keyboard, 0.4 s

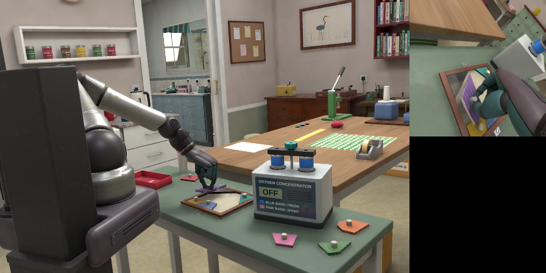R -20 397 1166, 0 100 0, 99 0 -17, 0, tips 15 36 124, 16 58 125, 7 44 66, -10 41 59, -22 41 54. Camera 451, -2 19 98, 100 8 0

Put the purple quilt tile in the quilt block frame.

> a1 f13 w2 e4 x1
